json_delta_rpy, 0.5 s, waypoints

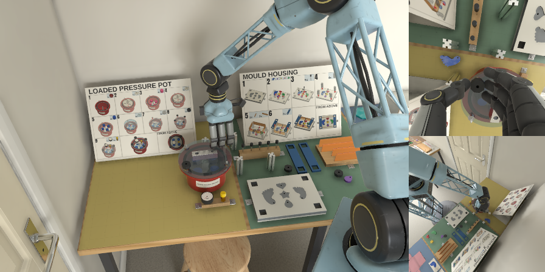R 653 -318 141, -1 0 -100, -70 71 1, 28, tips 0 -26 176, 30 23 178, 0 25 179, -30 22 178. Camera 137 536 974, 43 -64 -64, -85 -53 -4

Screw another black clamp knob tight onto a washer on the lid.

{"arm": {"position": {"x": -1.7, "y": -1.0, "z": 0.0}, "rotation": {"roll": -0.1, "pitch": -0.3, "yaw": -49.1}, "grip": 0.06, "thumb": {"thumb_x": 0.0, "thumb_y": 22.0, "thumb_z": -8.8}, "index": {"index_x": 0.0, "index_y": -13.2, "index_z": -4.6}, "middle": {"middle_x": 0.0, "middle_y": -14.5, "middle_z": -4.9}, "ring": {"ring_x": 0.0, "ring_y": -13.2, "ring_z": -4.6}}}
